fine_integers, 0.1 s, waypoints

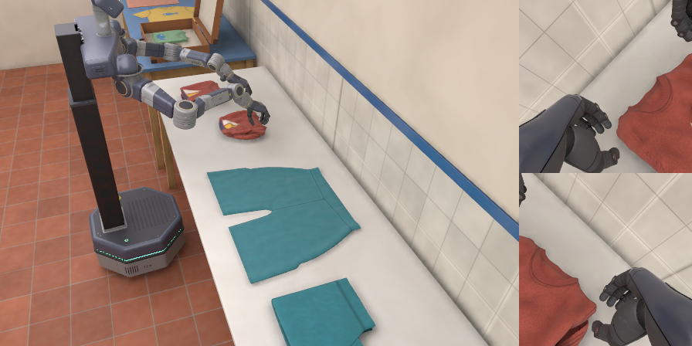R 631 -275 92, 6 1 -100, 99 10 6, 30, tips 15 24 124, 21 70 125, 4 69 125, -13 70 122, -28 72 109. L 639 -41 92, 5 -1 -100, -96 27 -6, 30, tips 15 -24 124, 21 -69 125, 4 -69 125, -13 -70 121, -28 -72 109. Base. Camera -67 -1987 1226, 30 73 -62, 93 -37 1
63099,-27529,9205,20818,23035,687,3031,1494,2416,12412,2117,6987,12513,396,6907,12527,-1275,6996,12154,-2757,7181,10924,63881,-4127,9216,-18770,24721,-641,3044,1545,-2380,12441,2097,-6920,12522,392,-6927,12507,-1258,-6977,12148,-2798,-7210,10916,0,0,0

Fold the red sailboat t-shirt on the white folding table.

63766,-27601,8843,20950,23060,529,3033,1510,2406,12410,2115,6852,12512,373,6835,12529,-1280,7060,12160,-2751,7146,10924,64556,-4141,8874,-18872,24812,-547,2957,1532,-2399,12439,2100,-6907,12523,389,-6914,12510,-1261,-6968,12151,-2792,-7192,10915,-13,2,1
